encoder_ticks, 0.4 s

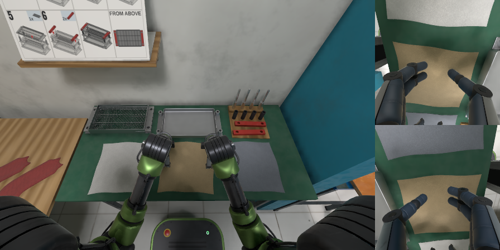R joints -26 -9 134 -17 -89 -158, 406 -99 885, -1 0 -100, -100 2 1, 40, tips 0 -29 146, 12 28 146, -12 28 146. L joints -26 -7 133 -16 -88 -159, 412 92 886, -1 0 -100, 100 -1 -1, 39, tips 0 29 146, 12 -28 147, -12 -28 147. Torso joints 578. Base. Head 0 55. Camera 104 0 1573, 57 0 -82, 0 -100 0
1754,1951,3568,1857,1040,245,40,0,-29,146,12,28,146,-12,28,146,1750,1965,3557,1867,1041,234,39,0,29,146,12,-28,147,-12,-28,147,578,0,0,2048,2047,2673

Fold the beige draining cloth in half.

1754,1913,3510,1853,1125,278,39,0,-29,146,12,27,146,-12,27,146,1748,1926,3498,1866,1133,258,39,0,28,146,12,-28,147,-12,-28,147,578,0,0,2048,2047,2673
